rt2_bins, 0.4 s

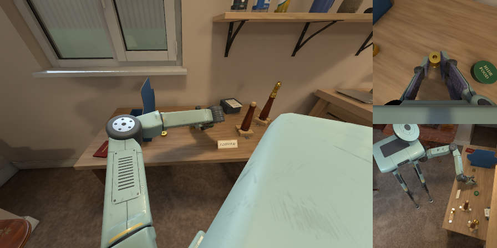R 583 -551 797, 67 -23 -71, -33 -94 0, 24. Base. Camera 213 -65 1272, 53 -60 -61, -75 -66 0

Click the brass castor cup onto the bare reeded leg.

0 119 124 156 129 131 121 255 128 128 128
